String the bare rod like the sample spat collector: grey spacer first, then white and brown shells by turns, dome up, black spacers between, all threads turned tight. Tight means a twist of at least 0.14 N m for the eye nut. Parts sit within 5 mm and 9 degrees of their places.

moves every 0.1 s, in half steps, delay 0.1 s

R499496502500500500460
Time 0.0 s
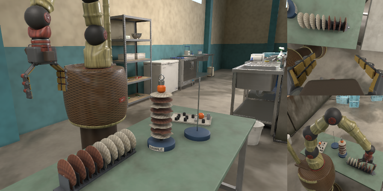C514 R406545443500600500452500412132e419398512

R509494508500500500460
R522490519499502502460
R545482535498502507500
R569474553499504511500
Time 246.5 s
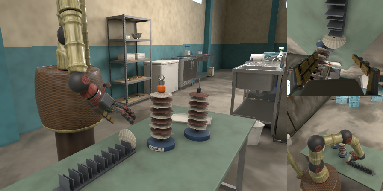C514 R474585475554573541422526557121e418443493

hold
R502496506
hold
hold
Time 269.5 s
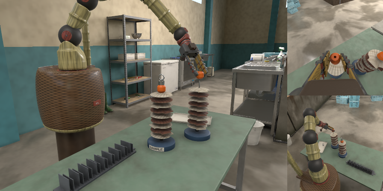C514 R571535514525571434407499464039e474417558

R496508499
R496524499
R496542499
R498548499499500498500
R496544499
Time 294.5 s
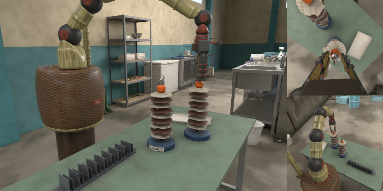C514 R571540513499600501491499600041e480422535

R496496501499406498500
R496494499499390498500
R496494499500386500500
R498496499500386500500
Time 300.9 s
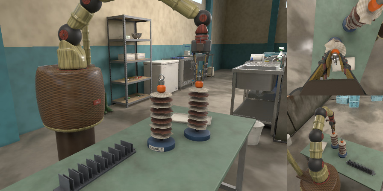C514 R571540513500600500419500558026e480422536

R496494501500618500500
R496494501500618500500
R496494501500610500500
R496494501500570500500
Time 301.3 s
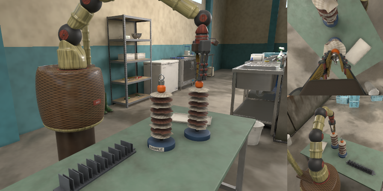C514 R571540513500600500477500597026e480422536

R496494501500528500500
Re522504496
Re522504496
R496494499500500500500
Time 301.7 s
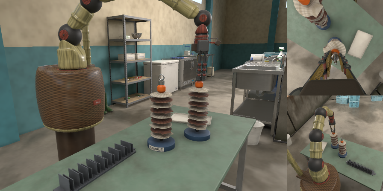C514 R571540513500600500499500600026e480422536

R496494499500500500515e519508494
Re520508496
hold
hold
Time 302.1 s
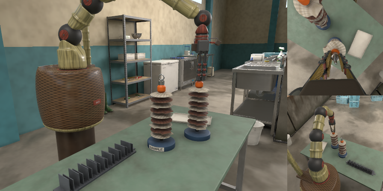C514 R571540513500600500499500600028e480421535

hold
hold
hold
hold
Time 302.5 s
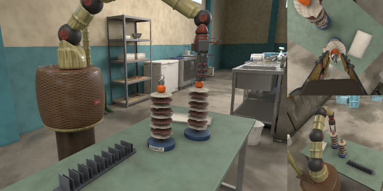C514 R571540513500600500499500600041e480421535

hold
R496496501500454500500
R496496501500410500500
R496496499500386500500
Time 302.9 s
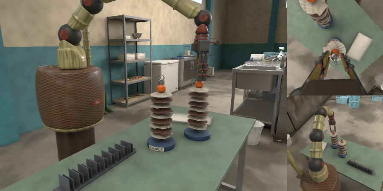C514 R571540513499600500469500595041e480421536

R496496499502386499500
R498496499502384499500
R498496499500384500500
R496496499500384500500
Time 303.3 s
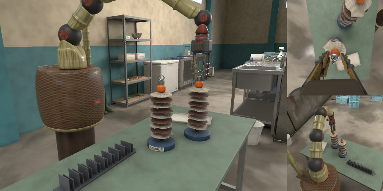C514 R571540513499600500410499543041e480421536

R496496499500386500500
R496496499502386499500
R496498499502384499500
R498496499500384500500
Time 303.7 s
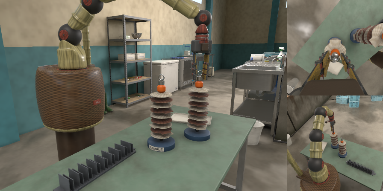C514 R571540513499600500407499464041e480421536

R498496499499386498500
R496496501500386500500
R494498500500384500500
R496498499500384500500
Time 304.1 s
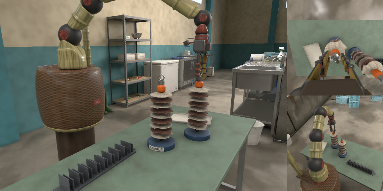C514 R571540513500600499453499412041e480421536

R498496499502384499500
R498496499502386499500
R498496499500392500500
R496496499499430498500
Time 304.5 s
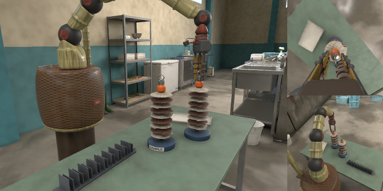C514 R571540513500600500531500405041e480421535

R496494501500472500500
R496496499500496500500
R498496499500500500475
hold
hold
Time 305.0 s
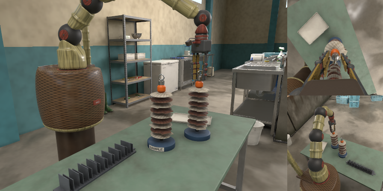C514 R571540513500600500551500414041e480421536

hold
hold
hold
hold
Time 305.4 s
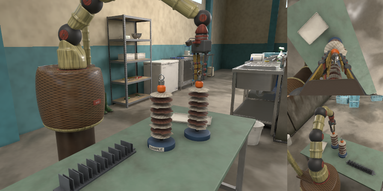C514 R571540513500600500551500414027e480421535

hold
R496496501500508500500
R496496501500546500500
R496496501500586500500
